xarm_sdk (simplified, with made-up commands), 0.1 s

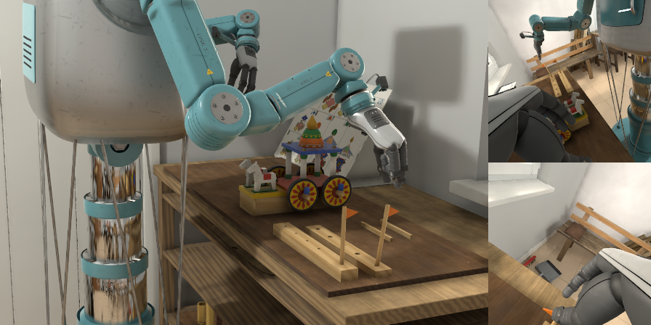R 423 -427 954, 25 8 -97, 3 -100 -8, 8, tips 15 30 125, 16 63 126, 6 44 74. L 382 257 1015, -39 -5 -92, -5 100 -3, 50, tips 15 -14 124, 21 -79 125, 4 -79 125. Base. Camera -366 -1599 1307, 38 90 -23, 92 -38 2
right.set_servo_cartesian([423.4, -427.1, 953.8, -175.5, -14.5, 0.5])
right.set_gripper_position(74)
right.move_thumb(15.5, 30.0, 124.5)
right.move_index(15.5, 63.0, 125.8)
right.move_middle(6.3, 43.7, 74.2)
left.set_servo_cartesian([381.9, 256.7, 1015.0, -178.2, -22.8, -177.8])
left.set_gripper_position(441)
left.move_thumb(15.0, -14.3, 124.4)
left.move_index(21.2, -79.0, 125.4)
left.move_middle(3.9, -79.2, 125.3)
base.move(0.0, 0.0, 0.0)

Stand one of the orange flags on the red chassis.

right.set_servo_cartesian([423.4, -427.3, 948.8, -176.0, -14.3, -0.9])
right.set_gripper_position(73)
right.move_thumb(15.7, 30.2, 124.9)
right.move_index(15.4, 63.5, 125.9)
right.move_middle(6.9, 43.5, 73.4)
left.move_thumb(15.1, -14.1, 124.3)
left.move_index(21.1, -79.1, 125.3)
left.move_middle(4.0, -78.9, 125.3)
base.move(-0.2, -0.2, 0.0)
